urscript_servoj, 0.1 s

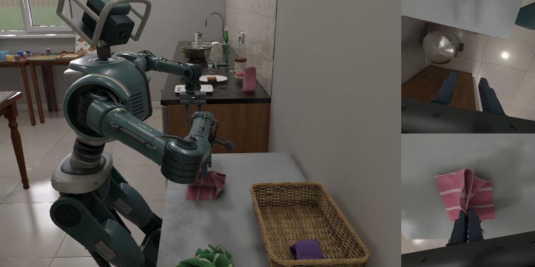R joints 74 43 -89 126 76 -75 85, 339 -76 841, 1 25 -97, -2 -97 -25, 4. L joints 114 90 -118 133 88 -87 -47, 302 348 891, 0 0 -100, -100 1 0, 40. Torso joints 341. Base. Camera 318 -1151 1395, 1 93 -36, 100 -1 -1
servoj([1.2982, 0.7418, -1.5513, 2.2013, 1.3258, -1.3053, 1.4791]) # right
rq_move(246) # right
servoj([1.9974, 1.5697, -2.0661, 2.3236, 1.5287, -1.5202, -0.8233]) # left
rq_move(162) # left
set_torso([0.341])
set_base([0.000, 0.000, 0.0000])

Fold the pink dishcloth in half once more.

servoj([1.3127, 0.7358, -1.5542, 2.2022, 1.3383, -1.3058, 1.4855]) # right
rq_move(255) # right
servoj([1.9958, 1.5691, -2.0676, 2.3236, 1.5267, -1.5180, -0.8227]) # left
set_base([0.000, 0.000, -0.0001])
